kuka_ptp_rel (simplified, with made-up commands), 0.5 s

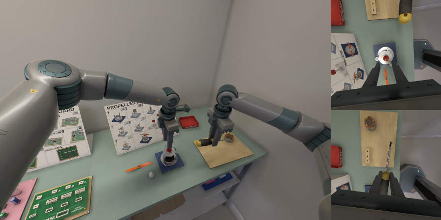R joints 66 58 -59 117 83 -104 -36, 528 -344 168, 0 0 -100, -100 0 0, 26. L joints 105 -3 -115 83 -71 68 -1, 576 -123 156, 0 0 -100, -99 -17 0, 43. Torso joints 774. Base. Camera 143 -22 667, 80 -17 -57, -20 -98 0

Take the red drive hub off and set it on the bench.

R: PTP_REL {A1 -0.02, A2 0.04, A3 0.01, A4 -0.01, A5 0.00, A6 0.03, A7 -0.05}
R: GRIP(16.9)
L: PTP_REL {A1 -1.00, A2 -0.58, A3 -0.42, A4 -0.77, A5 -0.63, A6 -0.44, A7 0.04}
